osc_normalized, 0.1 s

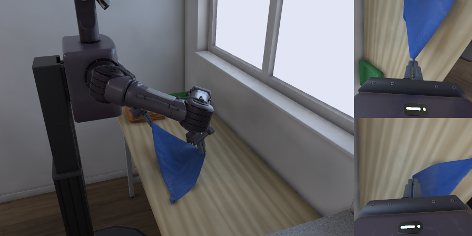R 466 -109 141, 22 1 -98, -89 -41 -20, 3. L 315 238 145, 45 1 -89, -87 -22 -44, 2. Base. Camera -16 -1163 892, 29 84 -45, 94 -33 -1

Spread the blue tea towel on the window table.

[-0.002, -0.035, 0.088, 0.008, -0.037, -0.048, 0.98, 0.066, -0.008, 0.093, 0.000, 0.000, 0.000, 0.99, 0.000, 0.000, 0.000]
